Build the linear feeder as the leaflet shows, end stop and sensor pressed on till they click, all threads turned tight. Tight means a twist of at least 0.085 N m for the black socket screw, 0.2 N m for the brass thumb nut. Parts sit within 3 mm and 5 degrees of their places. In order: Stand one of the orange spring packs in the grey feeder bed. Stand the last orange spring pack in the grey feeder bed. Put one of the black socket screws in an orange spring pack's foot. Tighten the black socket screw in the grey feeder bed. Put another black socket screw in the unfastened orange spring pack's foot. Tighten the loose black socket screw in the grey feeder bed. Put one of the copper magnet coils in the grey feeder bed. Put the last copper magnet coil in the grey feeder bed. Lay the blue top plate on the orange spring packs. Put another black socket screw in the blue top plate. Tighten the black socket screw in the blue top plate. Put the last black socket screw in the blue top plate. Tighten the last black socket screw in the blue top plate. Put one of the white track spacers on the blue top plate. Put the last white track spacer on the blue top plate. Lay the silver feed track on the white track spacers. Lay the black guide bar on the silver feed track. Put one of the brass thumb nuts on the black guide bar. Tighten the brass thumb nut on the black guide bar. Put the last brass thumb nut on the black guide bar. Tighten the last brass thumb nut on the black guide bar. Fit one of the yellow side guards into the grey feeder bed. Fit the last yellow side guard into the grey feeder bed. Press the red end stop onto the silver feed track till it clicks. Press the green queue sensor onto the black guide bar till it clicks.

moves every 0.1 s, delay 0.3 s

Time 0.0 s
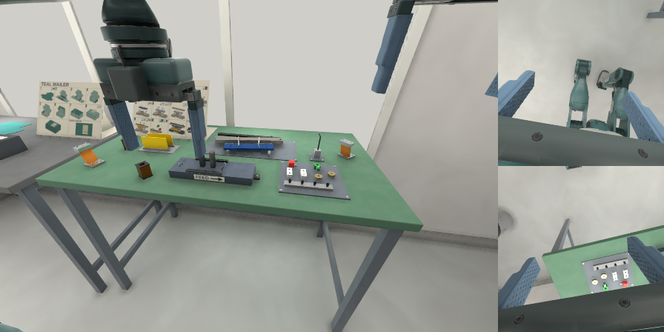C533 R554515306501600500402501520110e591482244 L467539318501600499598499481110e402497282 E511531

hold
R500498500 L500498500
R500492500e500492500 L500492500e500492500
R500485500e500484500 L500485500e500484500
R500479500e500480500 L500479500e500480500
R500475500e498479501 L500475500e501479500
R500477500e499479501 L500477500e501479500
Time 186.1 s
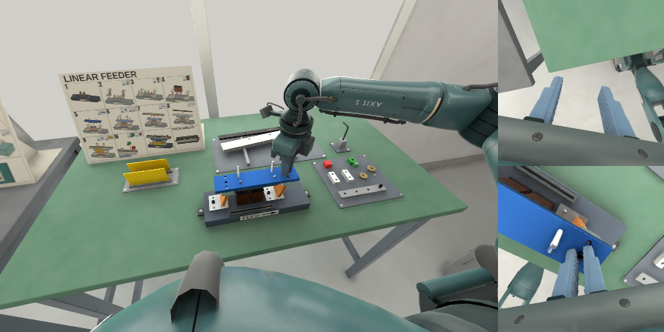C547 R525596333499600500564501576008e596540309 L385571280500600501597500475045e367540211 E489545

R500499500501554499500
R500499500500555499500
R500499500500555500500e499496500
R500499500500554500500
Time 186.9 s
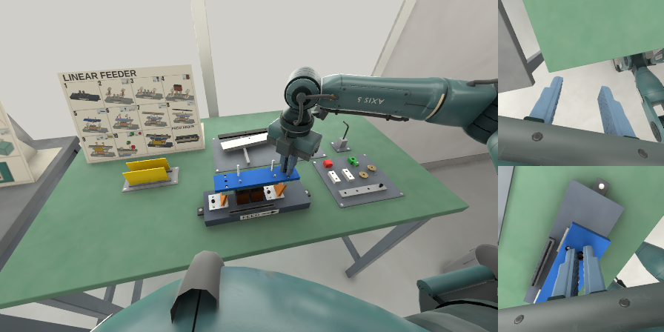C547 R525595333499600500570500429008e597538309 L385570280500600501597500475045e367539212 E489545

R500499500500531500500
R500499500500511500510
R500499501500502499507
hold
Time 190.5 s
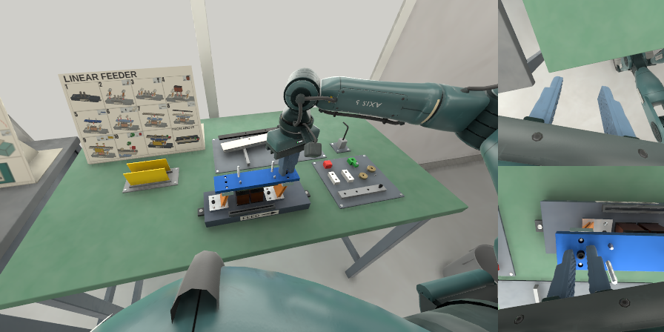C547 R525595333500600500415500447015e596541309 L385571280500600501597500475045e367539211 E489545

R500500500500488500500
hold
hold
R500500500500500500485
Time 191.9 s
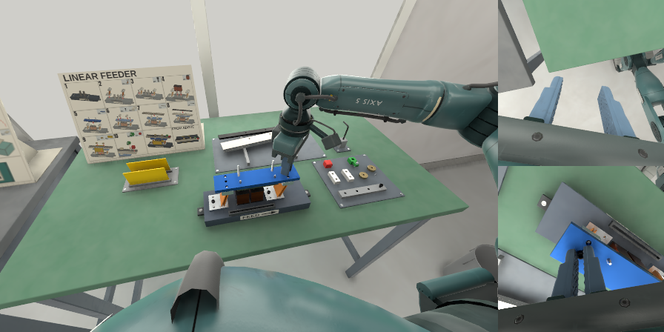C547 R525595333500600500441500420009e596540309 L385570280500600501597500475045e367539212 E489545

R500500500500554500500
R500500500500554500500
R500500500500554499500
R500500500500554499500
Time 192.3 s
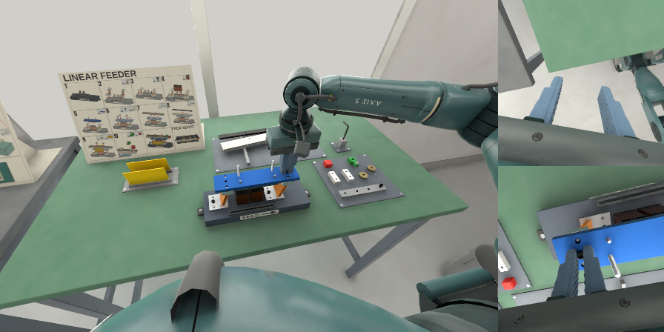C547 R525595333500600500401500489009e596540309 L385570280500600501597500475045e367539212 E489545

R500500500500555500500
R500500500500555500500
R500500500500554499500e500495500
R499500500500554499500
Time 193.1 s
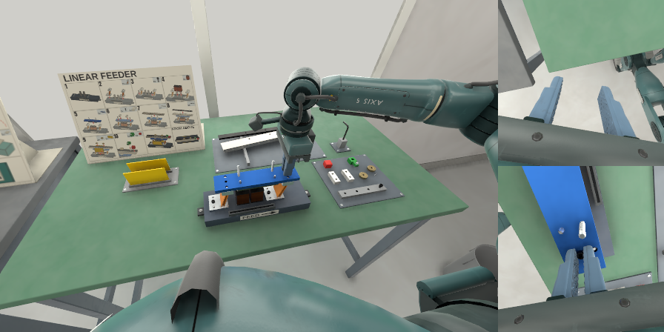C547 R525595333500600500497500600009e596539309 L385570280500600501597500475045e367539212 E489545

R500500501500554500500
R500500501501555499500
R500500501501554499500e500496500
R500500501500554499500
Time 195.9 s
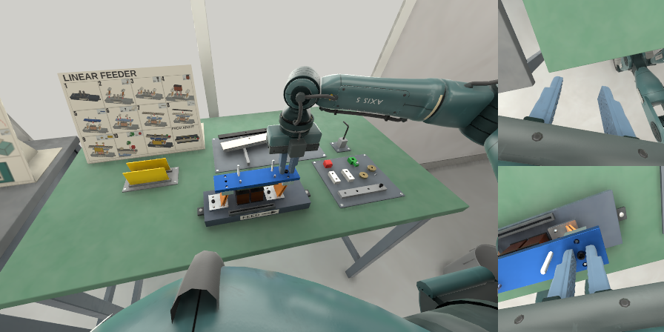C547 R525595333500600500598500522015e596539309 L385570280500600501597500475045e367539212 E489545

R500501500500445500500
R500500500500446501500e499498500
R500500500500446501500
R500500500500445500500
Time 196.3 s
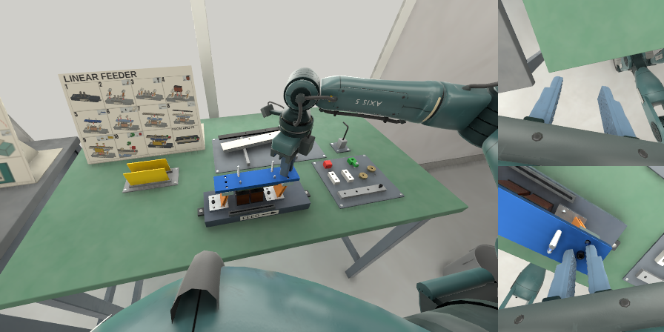C547 R525595333500600500550500587015e596540309 L385571280500600501597500475045e367540212 E489545

R500500500500445500500
R500500500499446500500
R500500500499446500500e500498500
R500500500500446501500
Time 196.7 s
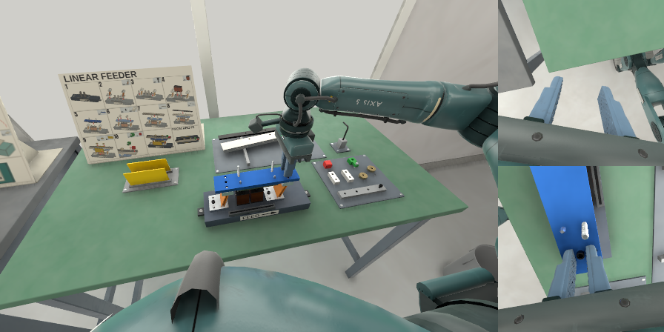C547 R525595333500600500469500595015e596540309 L385571280500600501597500475045e367540212 E489545

R500499500500445501500
R500500500500445500500
R500501500500448500500
R500501500500461500500
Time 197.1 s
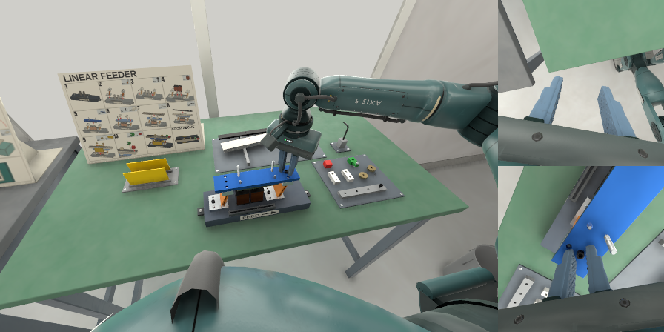C547 R525595333500600500409500542015e596540309 L385570280500600501597500475045e367539212 E489545

R500500500500476500500
R500500500500488500500
hold
hold
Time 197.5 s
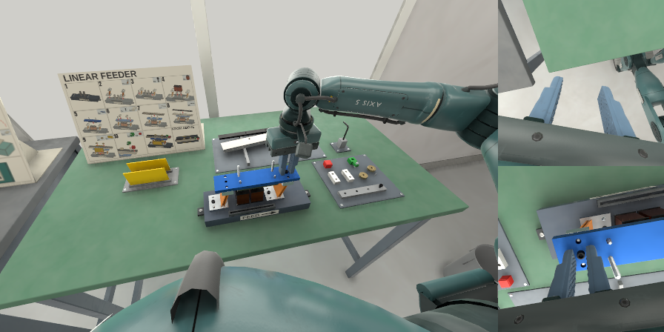C547 R525595333500600500405500470015e596541309 L385570280500600501597500475045e367539212 E489545

R500500500500501500485
hold
hold
hold
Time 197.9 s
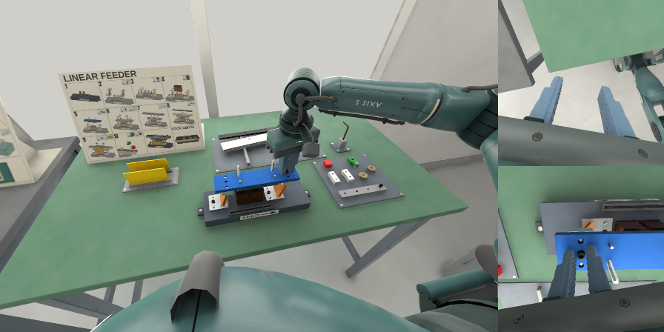C547 R525595333500600500408500460015e596541309 L385570280500600501597500475045e367539212 E489545

hold
hold
R500500500500522500500e500497500
R500500500500544500500
R500500500500551500500
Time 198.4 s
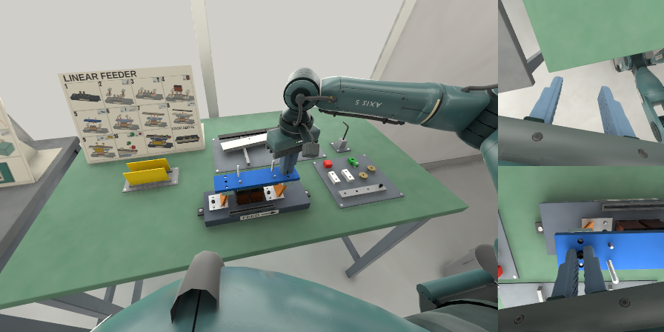C547 R525595333500600500408500461009e596541309 L385570280500600501597500475045e367539212 E489545

R500500500500551500500
R500500500500551500500e499497500
R500500500500552499500
R500500500500552499500
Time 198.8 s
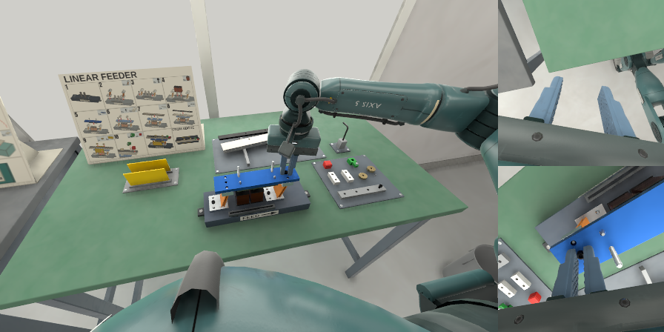C547 R525596333500600500402500521009e596541309 L385571280500600501597500475045e367540211 E489545

R500500500500552500500
R500500500501551500500
R500499500500552499500
R500499500500552499500e500497500
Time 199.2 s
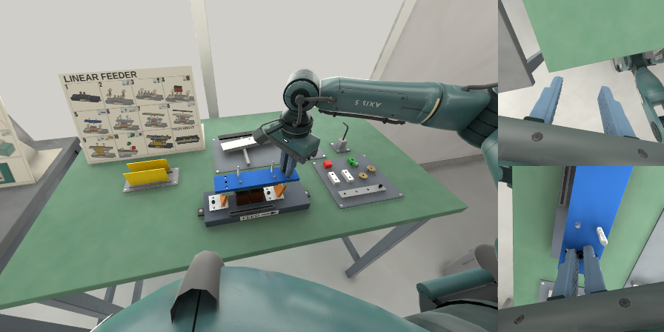C547 R525596333500600500446500584009e596540309 L385571280500600501597500475045e367540211 E489545

R499499500500551500500
R500499501500551500500
R500499501500552499500
R500499501501552499500
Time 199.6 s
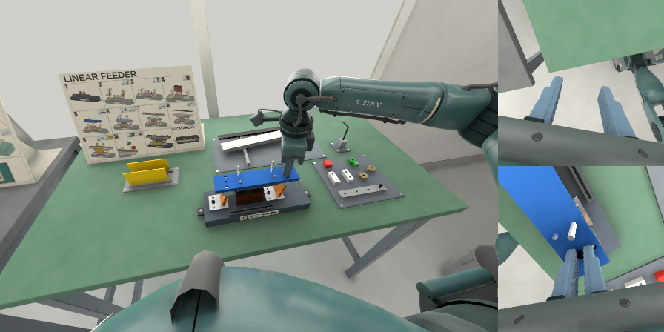C547 R525595333500600500522500598009e596540309 L385571280500600501597500475045e367539211 E489545

R500499501501552499500e500496500
R500499501501552500500
R500499501501550500500
R500499500500538500500
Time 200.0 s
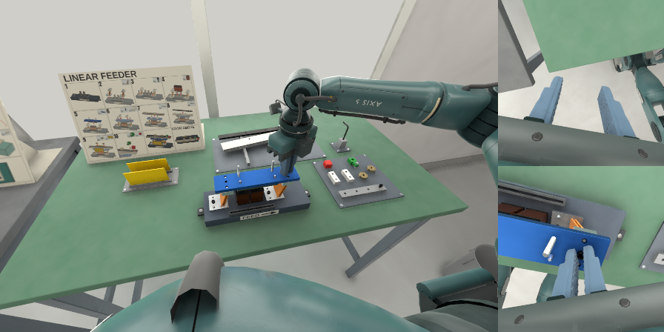C547 R525595333500600500584500554009e596540309 L385570280500600501597500475045e367539212 E489545

R500499499500524500500
R500499499500518500500
R500500500500497500500
hold
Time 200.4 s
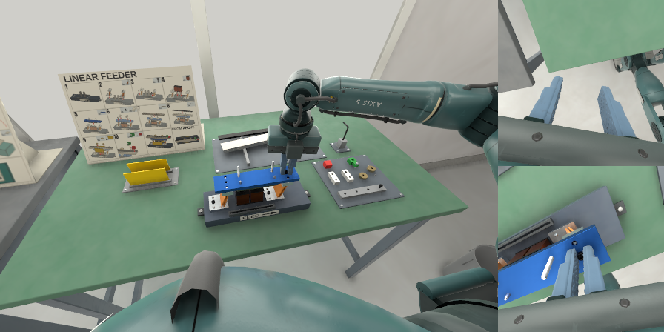C547 R525596333500600500600500493008e597540309 L385571280500600501597500475045e367540211 E489545

hold
hold
hold
R500500500500517500500
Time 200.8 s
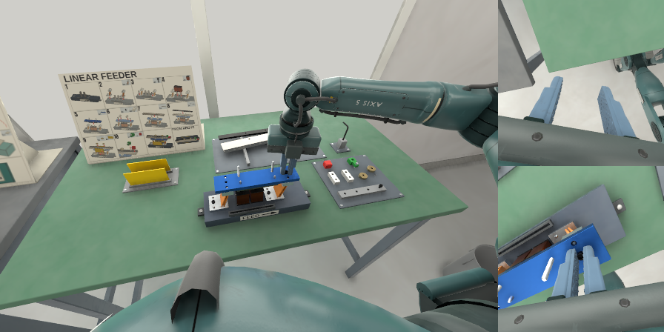C547 R525596333500600500600500491008e597540309 L385571280500600501597500475045e367540211 E489545

R500500500500534500500
R500500500500541500500
R500500500500541500500
R500500500500542500500e500498500
R499500500500542500500
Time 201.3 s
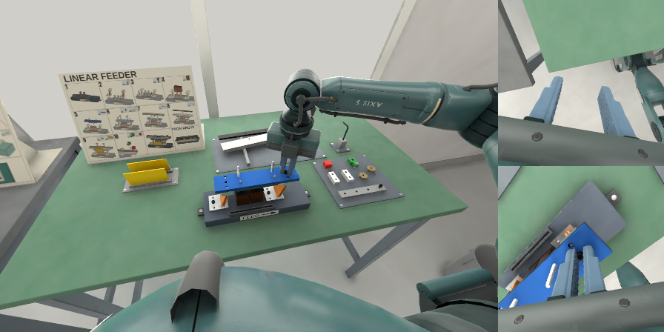C547 R525596333500600500592501460009e597540309 L385571280500600501597500475045e367540211 E489545

R499500500500542500500
R499500500500538500500
R500500501500524500500
R500500501500509500500
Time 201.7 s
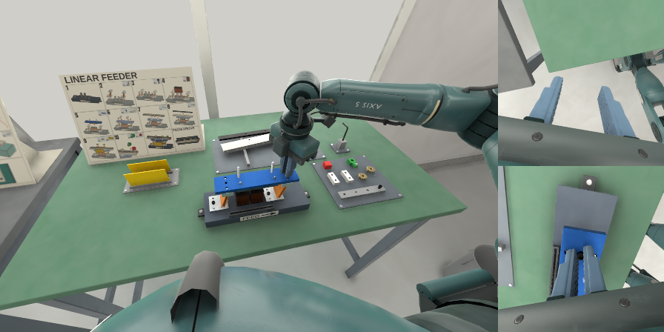C547 R525596333499600500550500414009e597541309 L385572280500600501597500475045e367540211 E489545

hold
hold
R500500501500500500510
R500500501500500500509
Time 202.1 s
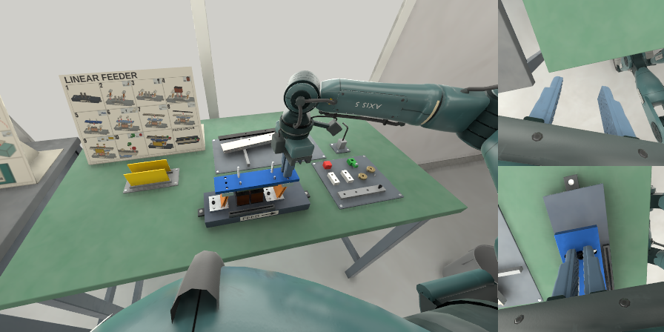C547 R525596333499600500523500403008e597541309 L385572280500600501597500475045e367540211 E489545

hold
hold
R500499500
R500494500
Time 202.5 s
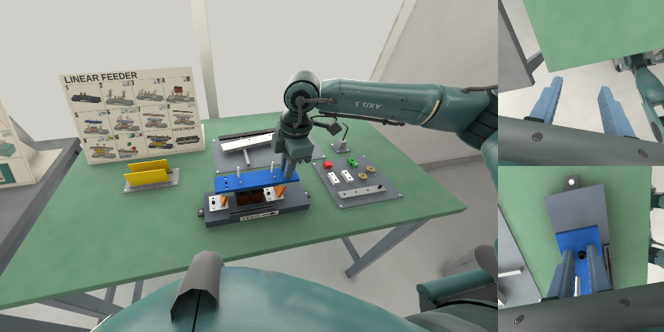C547 R525596333499600500523500403017e597541309 L385572280500600501597500475045e367540211 E489545

R502489500500499500500
R511489501500497500500
R523492502500494500500
R538496504500489500500
R548499505500486500505
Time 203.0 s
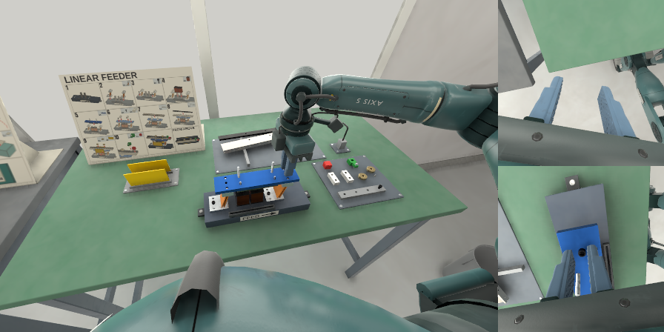C547 R525594333500600500523500403017e597540309 L385572280500600501597500475045e367540211 E489545

R554503506500485500500
R555506506500485500500
R555508506500485500500
R554510506500484500500
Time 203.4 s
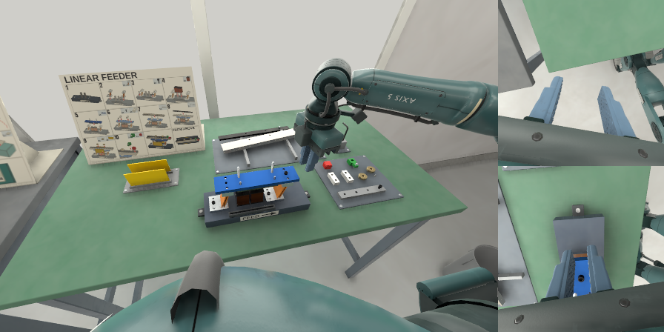C547 R540592335500600500538500407021e608540301 L385572280500600501597500475045e367540211 E489545

R554513506500484500500
R554514506500485500500
R554517506500485499500
R552520505500485499500
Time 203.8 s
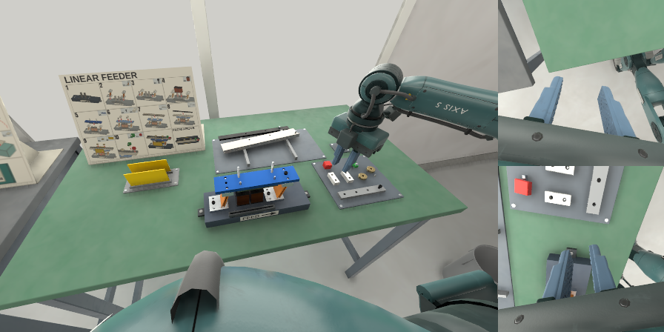C547 R565595338499600500558501419022e620542286 L385572280500600501597500475045e367540211 E489545

R547523505500486500500
R541524505500488500500
R530525503500492499500
R520523502501495499500
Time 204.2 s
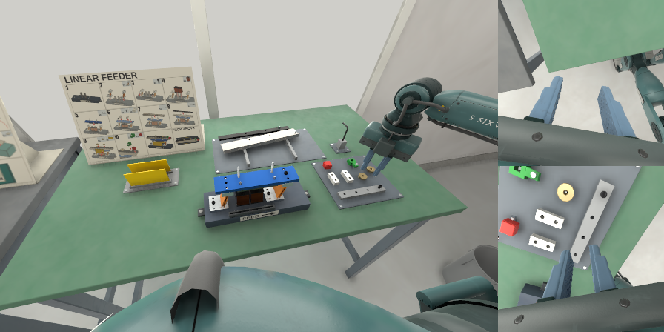C547 R588603341500600500575500434022e626543276 L385572280500600501597500475045e367540211 E489545

R510518501501497500500
R504512500
hold
R500501501
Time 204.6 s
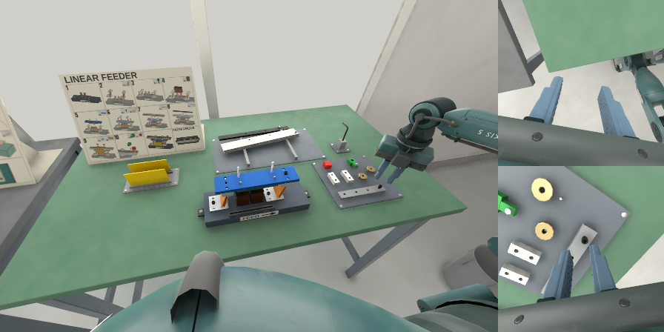C547 R602613342500600500583500445022e628545272 L385572280500600501597500475045e367540211 E489545

hold
hold
R499504499
R499508498
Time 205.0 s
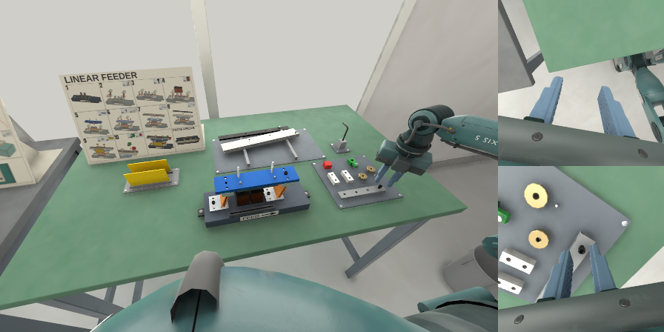C547 R603617343500600500584500445022e628545273 L385572280500600501597500475045e367540211 E489545

R500509498
R500507500
R500504500
hold
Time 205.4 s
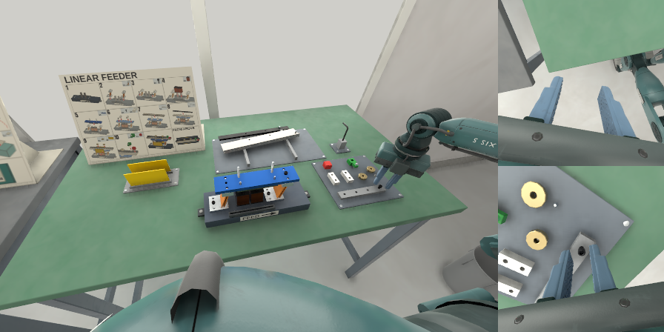C547 R603619342500600500584500445022e628545273 L385572280500600501597500475045e367540211 E489545

R500500500
R500500500500500500478
hold
hold
hold
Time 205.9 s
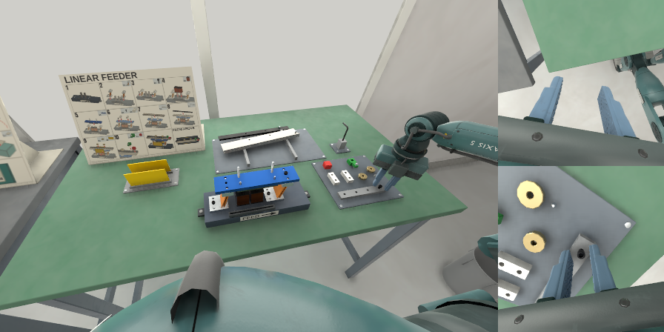C547 R603620342500600500584500445022e628546273 L385572280500600501597500475045e367540211 E489545

hold
hold
hold
hold
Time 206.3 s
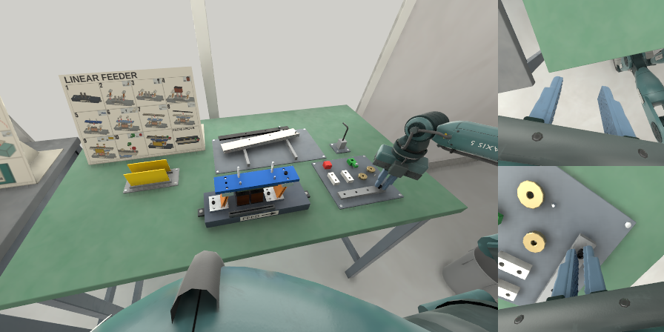C547 R603620342500600500584500445009e628546273 L385572280500600501597500475045e367540211 E489545

R500494500
R500487500500499500500
R497480500500497500500
R493476499500493500500
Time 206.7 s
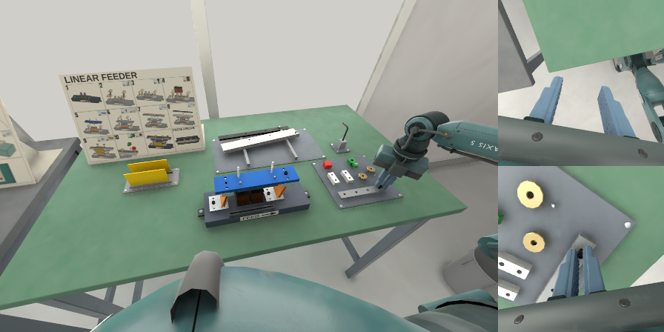C547 R603620342500600500584500445008e628546273 L385572280500600501597500475045e367540211 E489545

R484474498499485500500
R476473498499478500500
R471475497500473500500
R469477496500471500500
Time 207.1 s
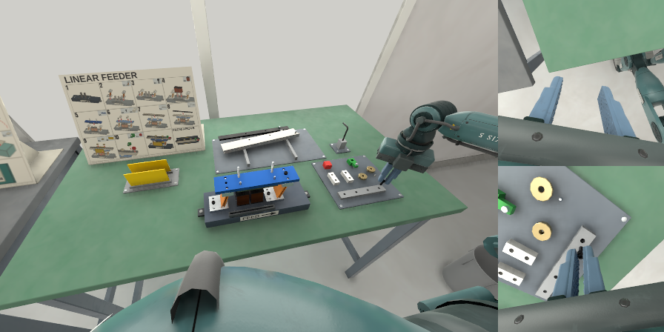C547 R602612342500600500587500450008e628545272 L385572280500600501597500475045e367540211 E489545

R468479496500470501500
R467481496499469501500
R468483496499469500500
R468484496500469500500
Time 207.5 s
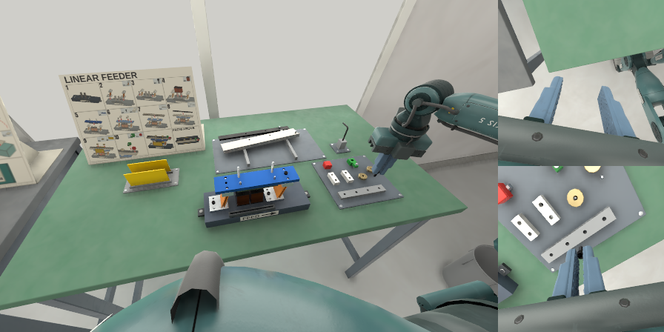C547 R590601340501600500599499487008e627544274 L385572280500600501597500475045e367540211 E489545

R467484496500469501500e492495516
R467485495500469501500
R467486496500469500500
R467487496500469500500
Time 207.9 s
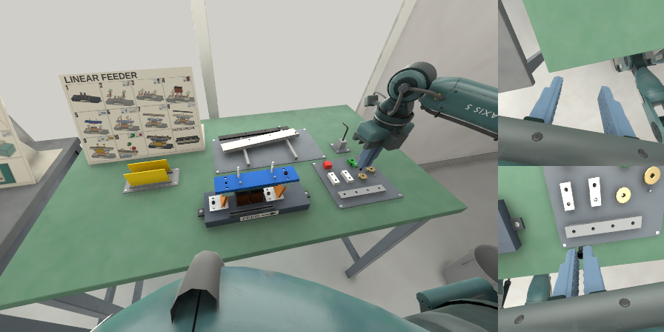C547 R576593338501600500594499534008e624543281 L385572280500600501597500475045e367540211 E489545

R467487496499469500500
R467488496499469501500
R467489496500468501500e483494519
R467489495500468501500
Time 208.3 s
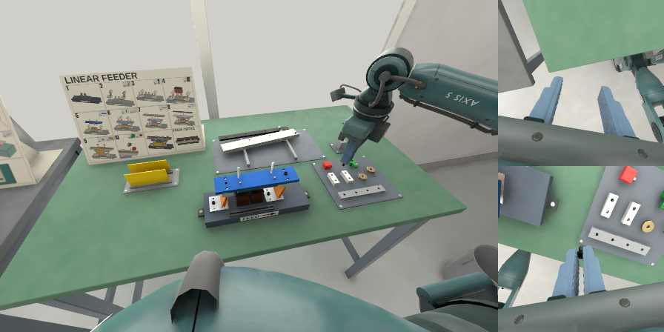C547 R561587336501600500567499574008e619542289 L385572280500600501597500475045e367540211 E489545

R466490495500468500500
R466491496500468500500
R467491496500468501500
R467492496500469501500
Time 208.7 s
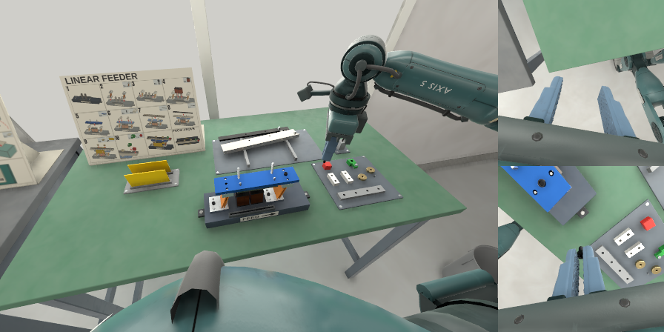C547 R546582334500600500525500597008e611540298 L385572280500600501597500475045e367540211 E489545

R467493496500469500500
R466494496500468500500e474494516
R466495496500467501500
R466495496500468501500
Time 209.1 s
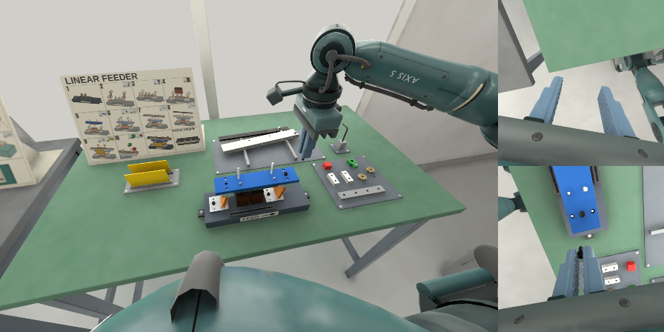C547 R531578332500600500476500597008e601539306 L385572280500600501597500475045e367540211 E489545

R467497495500468500500
R467499496500468500500
R466501496500468500500e471491509
R466503496500468501500e472488507
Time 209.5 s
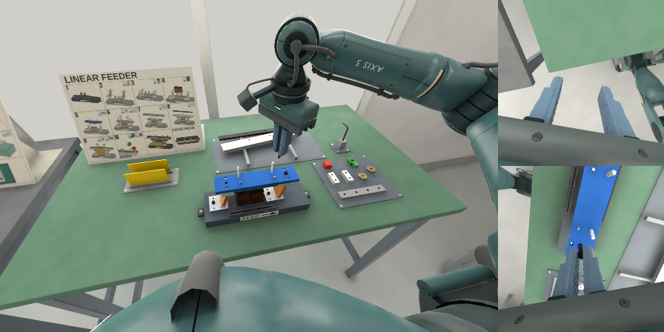C547 R516575330500600500433500574008e588536313 L385572280500600501597500475045e367540211 E489545

R466506496500468501500e470496507
R468510496500468500500e471502506
R471515496500471500500
R475519496500476500500
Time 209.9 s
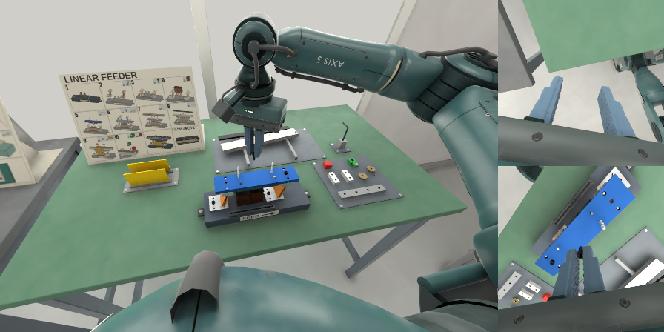C547 R501575328500600500406500533008e575533318 L385571280500600501597500475045e367540211 E489545

R482523498500483500500
R489523499500489501500
R495519499500495501500
R498512499500498500500
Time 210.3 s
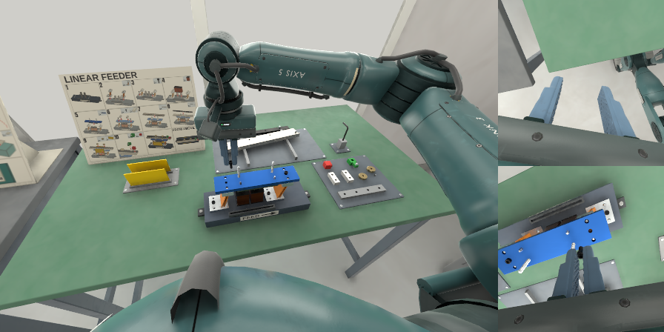C547 R488581326501600500401501490008e563535320 L385571280500600501597500475045e367540211 E489545

R500506500
hold
hold
hold
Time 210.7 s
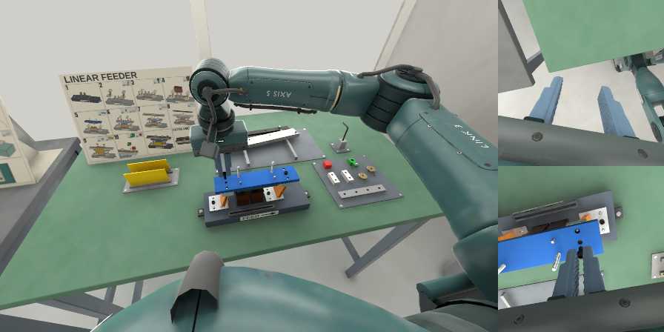C547 R485590326500600500402500479008e560540320 L385571280500600501597500475045e367540211 E489545

R500500499
R500501498
R501502498
R501502498500501500500
R500503499
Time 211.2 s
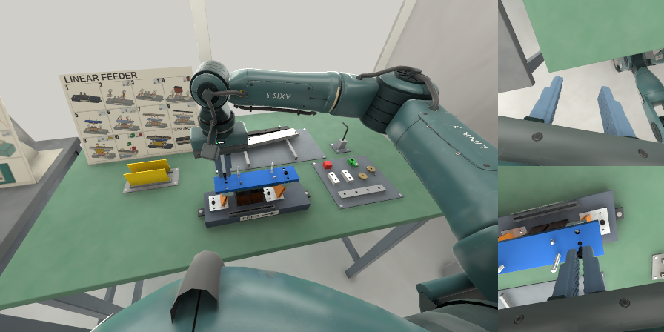C547 R485590326500600500402500479008e560540320 L385571280500600501597500475045e367540211 E489545

R500503500
R500503500
R500504500
R500504500
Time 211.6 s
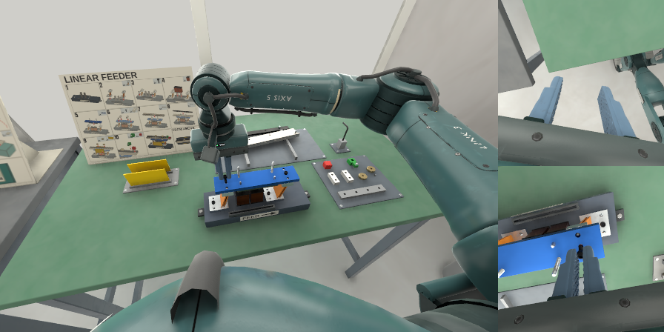C547 R485591325500600500402500480008e561541320 L385571280500600501597500475045e367540211 E489545

R500504500
R500504500
R500504500
R500503500
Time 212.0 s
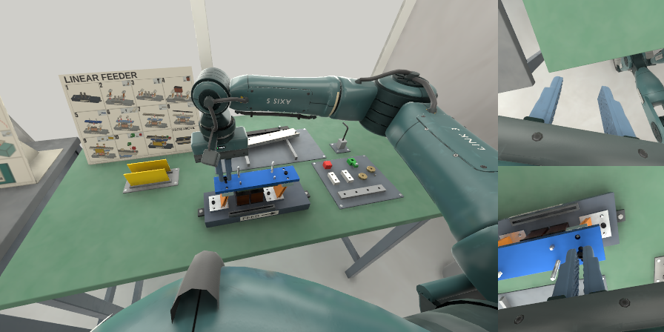C547 R485593325500600500402500480008e561541320 L385571280500600501597500475045e367540211 E489545

R500502500
R500502500
hold
R500501500
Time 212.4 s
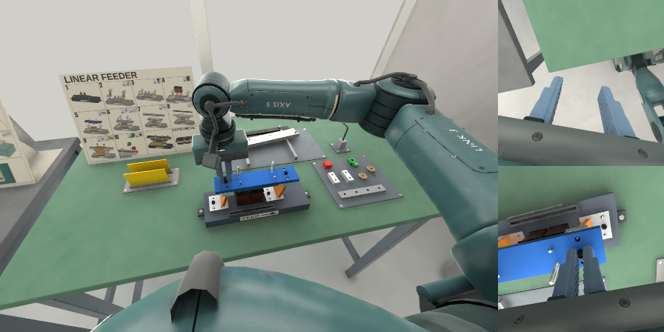C547 R485594325500600500402500480008e561542320 L385571280500600501597500475045e367540211 E489545

hold
hold
R500501500500521500500
R500501500500543500500
R500501500500551500500
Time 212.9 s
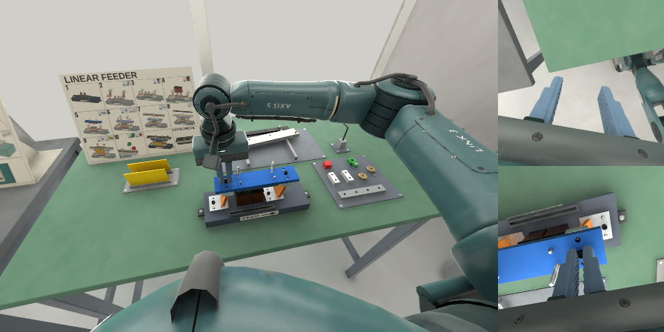C547 R485595325500600500402500480008e561542320 L385571280500600501597500475045e367540211 E489545

R500501500500551500500
R500501500501552499500
R500501500501551499500
R500501500500551500500
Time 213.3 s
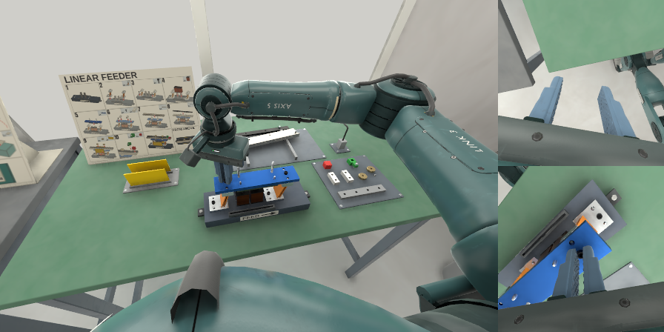C547 R485595325500600500408500540008e561543320 L385571280500600501597500475045e367540211 E489545

R500501500500551500500
R499501500500551500500
R499501500501551500500
R499501500501551500500
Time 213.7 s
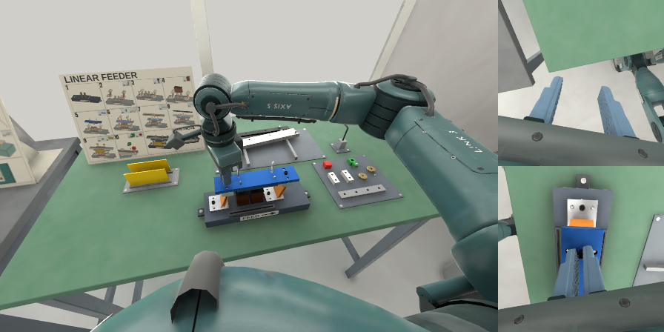C547 R485595325500600500463500593008e561543320 L385571280500600501597500475045e367540211 E489545

R500501500500551500500
R500501500500551500500
R500501500500551499500
R500501500500551499500
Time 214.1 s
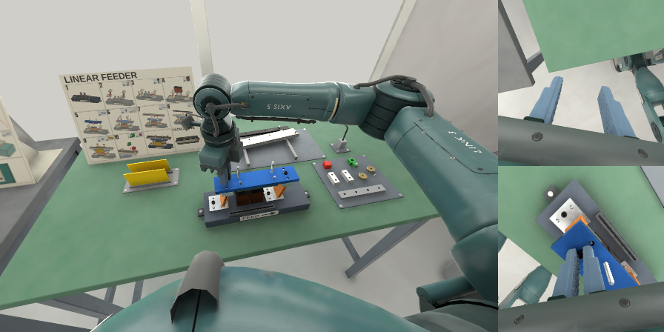C547 R485595325500600500538500592008e561543320 L385571280500600501597500475045e367540211 E489545

R500501500501551499500
R500501500501551500500
R500501500500551500500
R500501500500551500500
